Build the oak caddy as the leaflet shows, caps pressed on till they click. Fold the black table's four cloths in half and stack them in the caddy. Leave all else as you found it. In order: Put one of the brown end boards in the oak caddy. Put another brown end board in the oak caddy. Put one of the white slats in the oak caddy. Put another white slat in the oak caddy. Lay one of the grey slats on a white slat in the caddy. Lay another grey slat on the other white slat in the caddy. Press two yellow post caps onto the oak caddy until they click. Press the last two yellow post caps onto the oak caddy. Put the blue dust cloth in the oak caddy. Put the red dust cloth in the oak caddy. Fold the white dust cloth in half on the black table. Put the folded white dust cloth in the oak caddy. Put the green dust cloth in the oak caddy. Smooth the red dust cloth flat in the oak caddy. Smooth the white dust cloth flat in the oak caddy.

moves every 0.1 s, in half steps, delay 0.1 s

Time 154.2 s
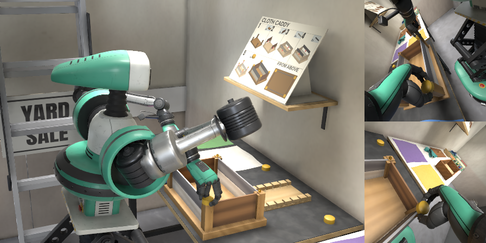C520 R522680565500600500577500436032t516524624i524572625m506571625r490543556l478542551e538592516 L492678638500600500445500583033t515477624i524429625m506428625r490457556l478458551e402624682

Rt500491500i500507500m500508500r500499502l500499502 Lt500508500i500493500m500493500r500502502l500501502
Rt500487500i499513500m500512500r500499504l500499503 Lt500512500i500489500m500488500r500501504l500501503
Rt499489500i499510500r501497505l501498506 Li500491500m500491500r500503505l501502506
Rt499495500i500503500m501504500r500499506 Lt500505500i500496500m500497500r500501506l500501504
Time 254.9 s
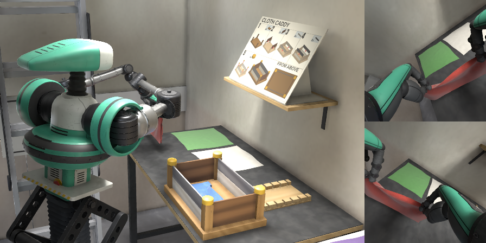C520 R473669740497599512593498538000t513546620i522542623m507557623r490543556l478541551e489624648 L460667779506599489407501463000t513452618i522459622m505444622r490457556l478458551e373633722

hold
hold
hold
hold
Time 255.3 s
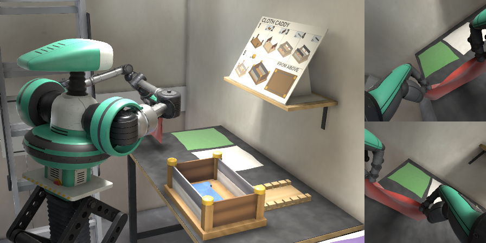C520 R473669740497599512593498538000t513546620i522542623m507557623r490543556l478541551e489624648 L460668779506599489407501463000t513452618i522459622m505444622r490457556l478458551e372633722

hold
hold
hold
hold
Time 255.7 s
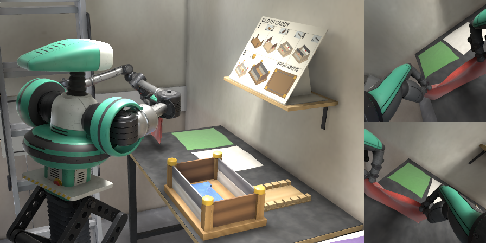C520 R473669740497599512593498538000t513546620i522542623m507557623r490543556l478541551e489624648 L460668779506599489407501463000t513452618i522459622m505444622r490457556l478458551e372633722

hold
hold
hold
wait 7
B501502493
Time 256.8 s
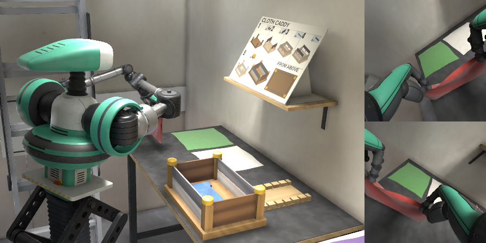C520 R473669740497599512593498538000t513546620i522542623m507557623r490543556l478541551e489624648 L460668779506599489407501463000t513452618i522459622m505444622r490457556l478458551e372633722

B504506480
B507511465
B509514453
R500502504 L502504503 B511517442
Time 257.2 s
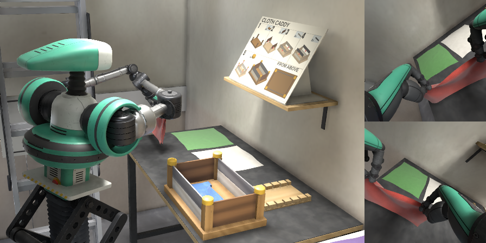C520 R479668738498599512595498532000t513546620i522542623m507557623r490543556l478541551e490624645 L468667777505599489405502468000t512452618i522459622m505444622r490457556l478458551e378633726

B513519434
B515521429
B515521428
B515521429
